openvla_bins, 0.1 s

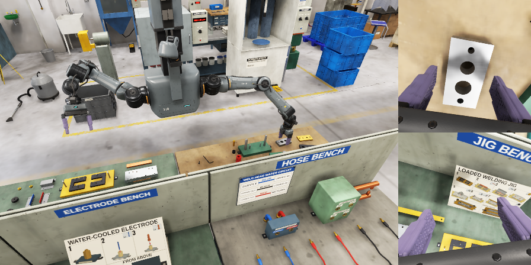R -582 -14 1119, 18 98 5, -78 17 -60, 94. L 665 58 1806, 3 78 62, 34 58 -74, 80. Base. Camera 2072, -3 -78 -62

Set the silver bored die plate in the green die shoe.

128 128 128 128 128 128 255 128 131 130 128 128 128 216 128 128 128
